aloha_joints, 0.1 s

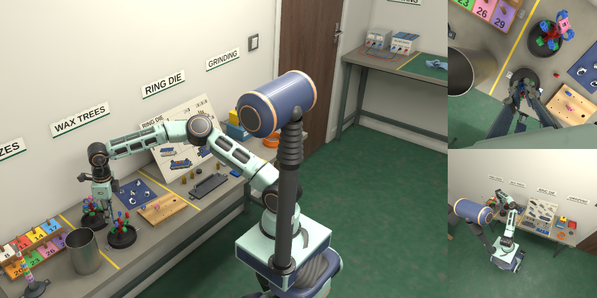R joints -7 62 67 66 124 -80 19, 533 387 118, 4 4 -100, 72 -69 0, 11. Torso joints 289. Base. Camera -562 857 1135, 59 -59 -55, -72 -69 -3
[-0.123, 1.081, 1.167, 1.150, 2.166, -1.392, 0.331, 0.08, 0.289, 0.000, 0.000, 0.000]

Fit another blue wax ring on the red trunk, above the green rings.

[-0.117, 1.080, 1.168, 1.162, 2.166, -1.386, 0.335, 0.07, 0.289, 0.000, 0.000, 0.000]
